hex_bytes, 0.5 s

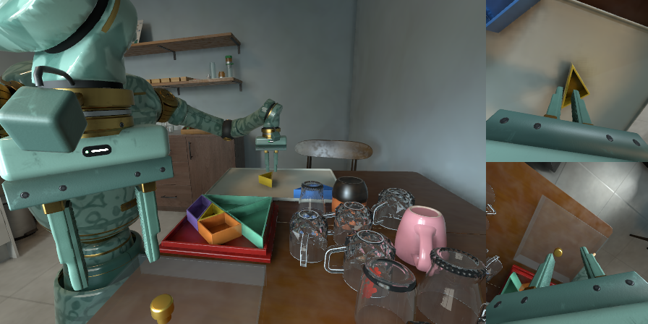R -125 136 191, 0 100 -1, -83 -1 -56, 50. L 96 245 847, 0 100 0, -99 0 16, 18. Base. Camera 310, -1 25 97, 100 5 0

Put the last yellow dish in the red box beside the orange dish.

8008008008008008008BF8037FF9767FD7F2800D6A800800800
